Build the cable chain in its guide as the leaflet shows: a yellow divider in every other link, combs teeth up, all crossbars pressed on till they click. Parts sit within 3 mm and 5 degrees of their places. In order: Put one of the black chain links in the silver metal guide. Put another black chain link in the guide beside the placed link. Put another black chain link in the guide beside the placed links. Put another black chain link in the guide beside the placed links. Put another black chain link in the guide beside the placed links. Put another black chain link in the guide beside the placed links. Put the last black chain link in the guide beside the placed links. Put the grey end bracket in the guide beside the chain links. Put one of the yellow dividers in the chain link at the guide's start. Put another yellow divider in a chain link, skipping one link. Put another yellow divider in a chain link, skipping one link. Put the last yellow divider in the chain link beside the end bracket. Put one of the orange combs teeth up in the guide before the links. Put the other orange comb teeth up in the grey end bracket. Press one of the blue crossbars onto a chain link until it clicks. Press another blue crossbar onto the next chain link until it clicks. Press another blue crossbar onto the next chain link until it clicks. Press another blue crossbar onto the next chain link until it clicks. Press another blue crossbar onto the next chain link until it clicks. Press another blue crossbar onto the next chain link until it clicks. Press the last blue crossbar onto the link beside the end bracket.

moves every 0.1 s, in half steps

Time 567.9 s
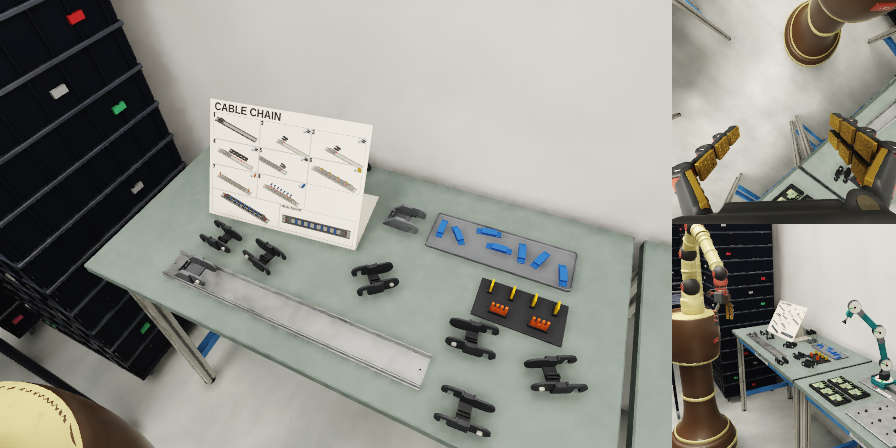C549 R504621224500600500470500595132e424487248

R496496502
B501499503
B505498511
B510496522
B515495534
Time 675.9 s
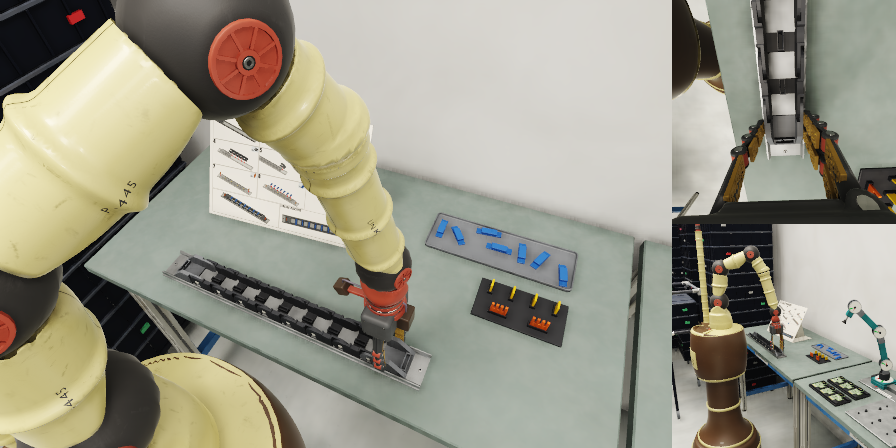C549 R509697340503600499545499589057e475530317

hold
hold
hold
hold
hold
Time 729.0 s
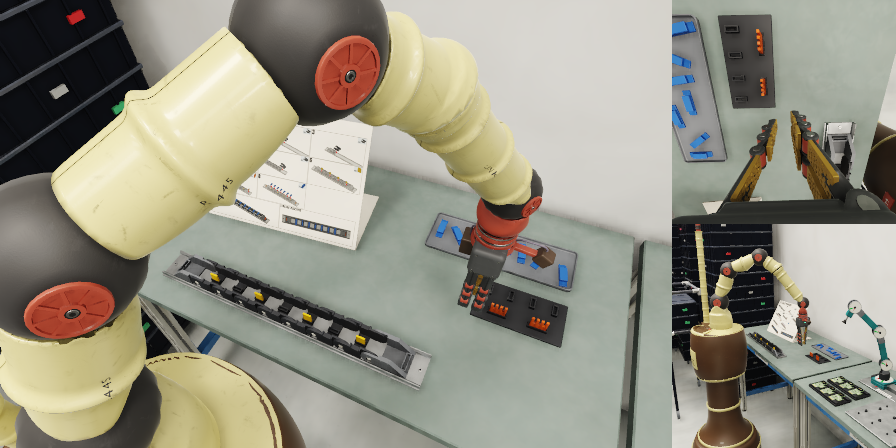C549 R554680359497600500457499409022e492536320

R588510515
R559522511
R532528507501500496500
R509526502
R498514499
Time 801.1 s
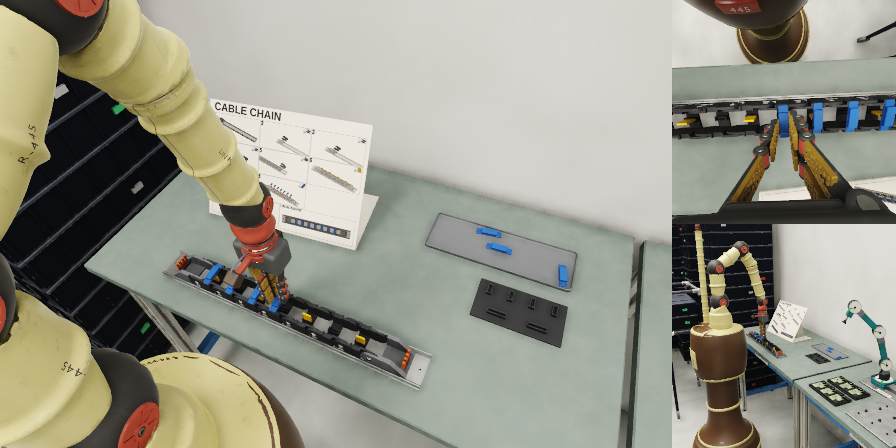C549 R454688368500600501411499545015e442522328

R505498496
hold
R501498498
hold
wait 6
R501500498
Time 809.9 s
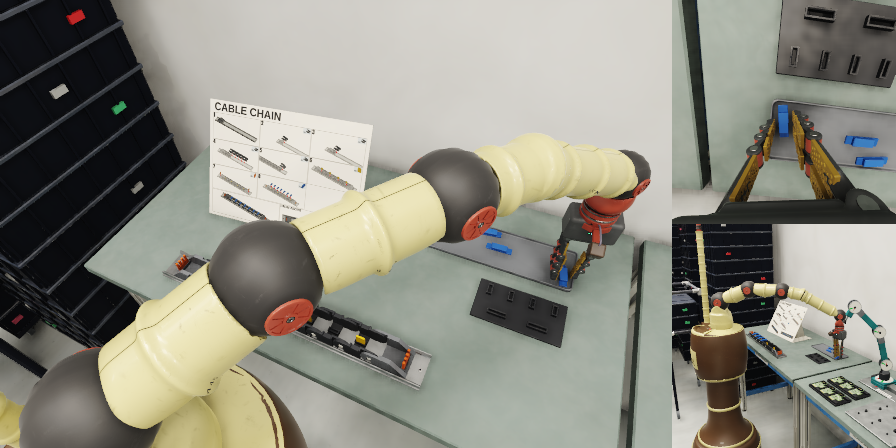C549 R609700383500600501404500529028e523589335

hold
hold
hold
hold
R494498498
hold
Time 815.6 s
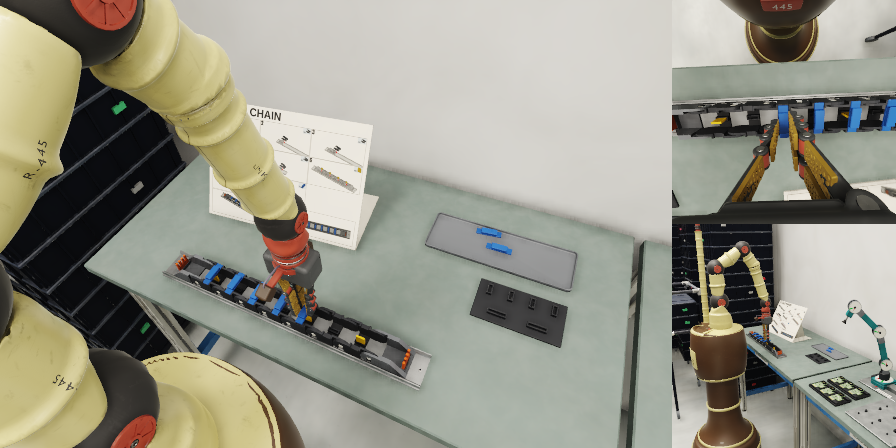C549 R468689360500600501411499545015e450523324

R501506498
R501508498
R501510498
R501510498
R500510497
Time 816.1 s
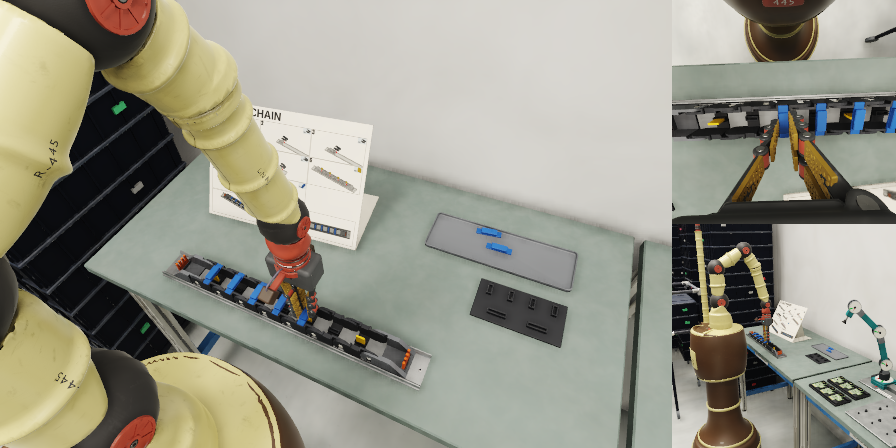C549 R468691361499600501410499545015e451524326

R500512497
R501496498
hold
hold
hold
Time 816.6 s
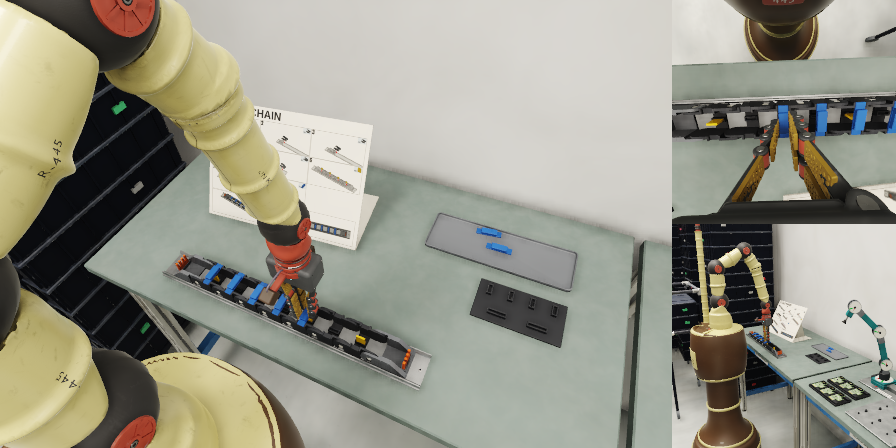C549 R469692361499600501410499545015e452525326

hold
hold
R501496496500500500510
R501496496500500500509
hold
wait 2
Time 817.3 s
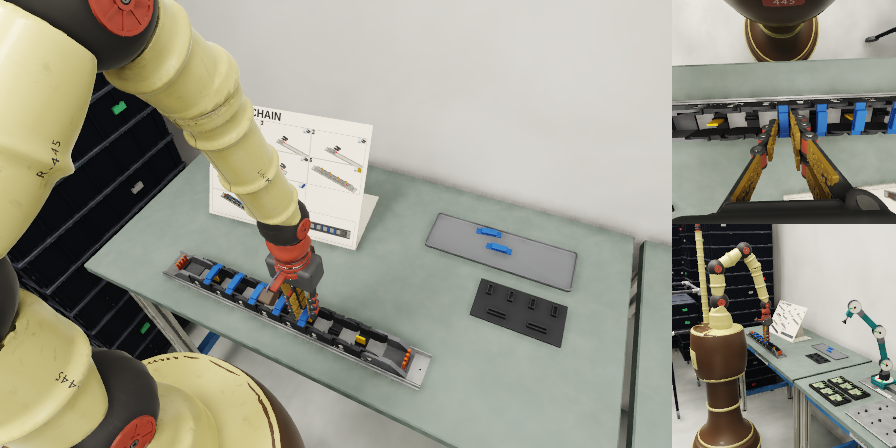C549 R469692360499600501410499545024e451525326

hold
hold
hold
R503472500
R512450504500500500504
R543448519501504498500
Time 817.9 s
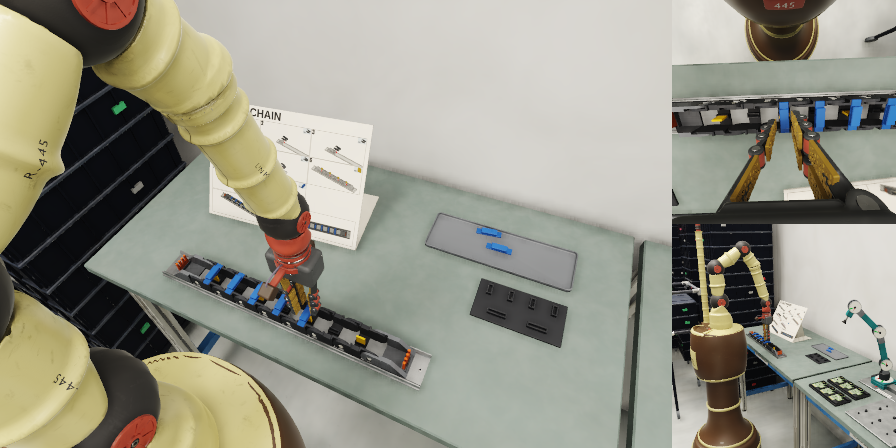C549 R470687361500600501410499544024e450521323

R577466534500510500500
R605482550499522502500
R619490558499534502500
R620494559498544499500
R616496556500550497500
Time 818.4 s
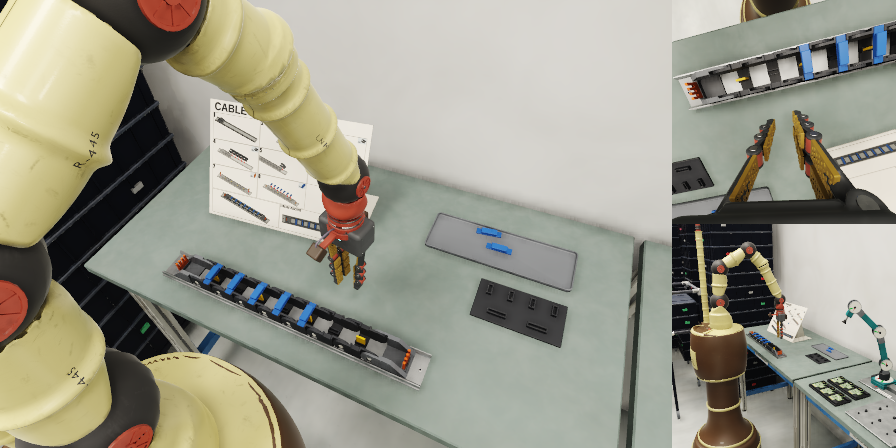C549 R495682374498600501423498564028e462525328

R614496554500554497500
R617498554501554498500
R617500557501554498500
R617500557500554497500
R616500558500554497500
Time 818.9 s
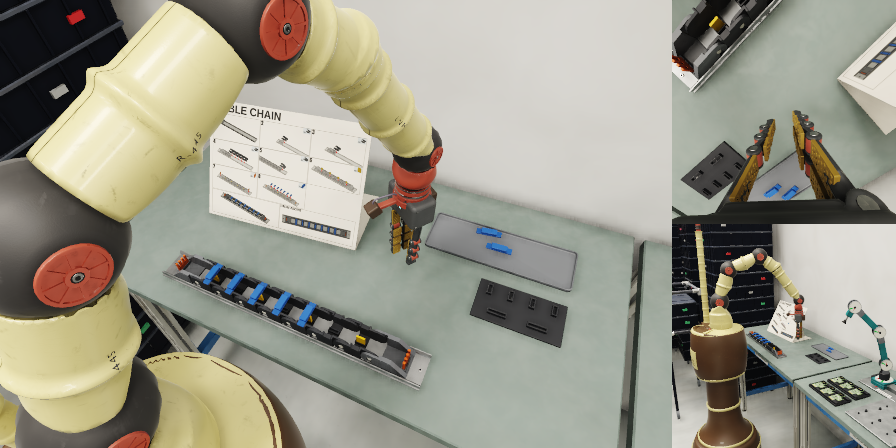C549 R525683390499600500462499592028e478536337

R616500558502554497500
R614500557502554497500
R616502556500554497500
R616506558500552497500
R613510559502548497500
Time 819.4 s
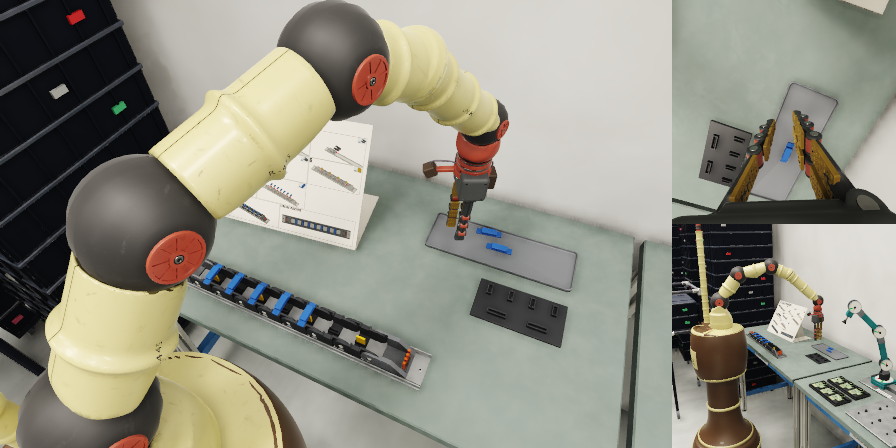C549 R556684406499600499510501600028e495554346

R601516552502538497500
R583522542502524497500
R556530529502514497500
R530532517
R510526507
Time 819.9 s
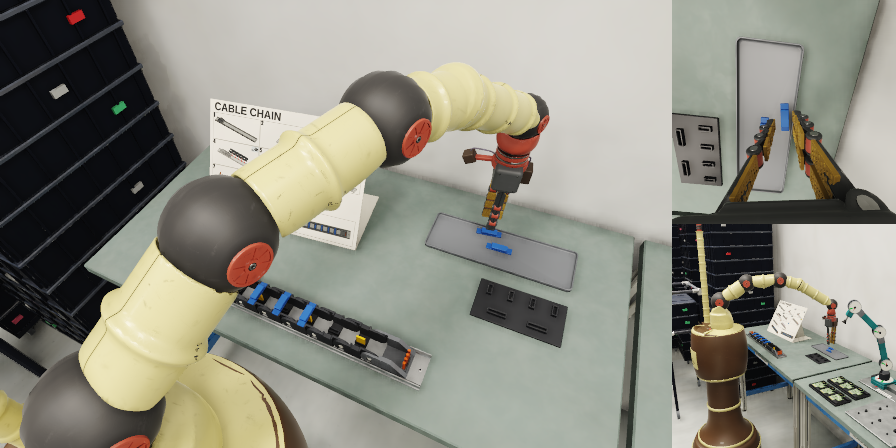C549 R576692416499600500531500595028e506575352

R500514503
hold
hold
R496498499
hold
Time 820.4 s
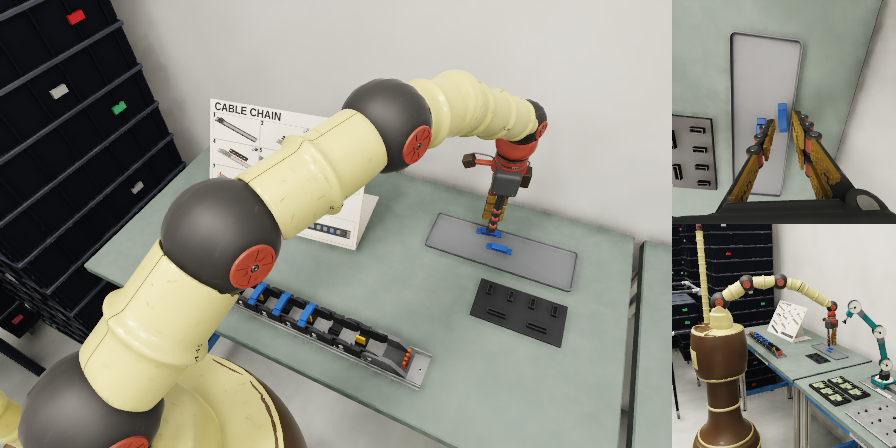C549 R576694416500600501530499595028e506576352

hold
hold
R496494499
R493492500
hold
hold
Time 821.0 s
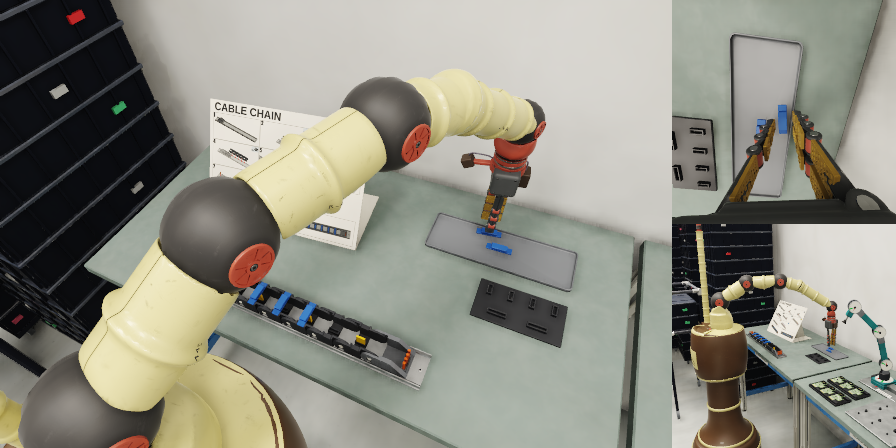C549 R576694417500600501530499595028e506576352

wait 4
R496496499
hold
R497500498
R502512494498502499500
R504524491498504499500
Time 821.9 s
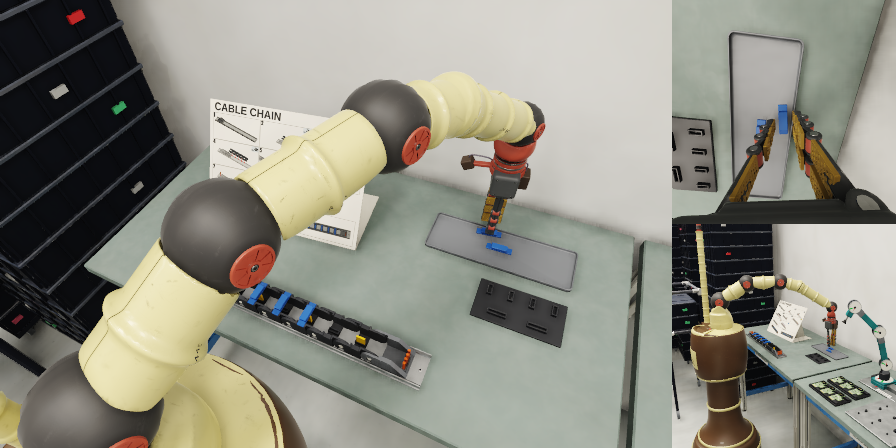C549 R576696416500600500531500595028e506577352

R502526494
R500518497
hold
R497500498
hold
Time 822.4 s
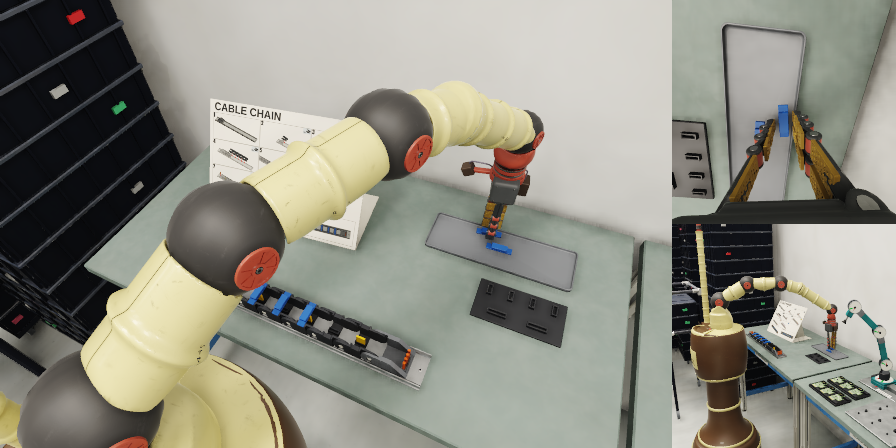C549 R577700416500600500532500595028e507580353

hold
R496500499500500500479
hold
hold
hold
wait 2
